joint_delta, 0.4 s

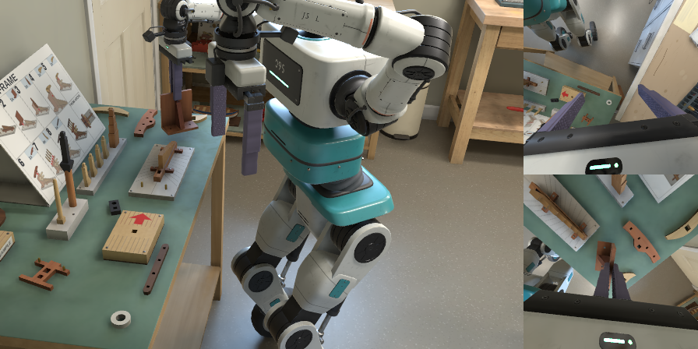R joints 127 100 -114 132 -86 103 27, 279 -402 133, 0 0 -100, 12 -99 0, 7. L joints -18 136 37 86 133 -102 24, 407 345 379, 0 0 -100, 0 100 0, 128. Torso joints 323. Base. Camera 742 1130 864, -38 -76 -53, -91 42 6

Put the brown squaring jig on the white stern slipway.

R488273534469613432790493 B500500500
